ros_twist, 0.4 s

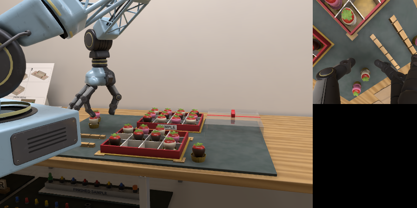R 570 213 100, -2 -1 -100, -90 43 1, 54, tips 0 -40 176, 30 124 157, 0 38 178, -30 125 157. Camera -206 -567 353, 81 54 -21, 55 -83 -2

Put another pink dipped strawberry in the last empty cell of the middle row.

twist: {linear: {x: 0.141, y: 0.199, z: -0.002}, angular: {x: 0.02, y: 0.02, z: 0.00}}
gripper: {position: 0.055}
thumb: {thumb_x: 0.000, thumb_y: 0.000, thumb_z: 0.000}
index: {index_x: 0.000, index_y: 0.000, index_z: 0.000}
middle: {middle_x: 0.000, middle_y: 0.000, middle_z: 0.000}
ring: {ring_x: 0.000, ring_y: 0.000, ring_z: 0.000}
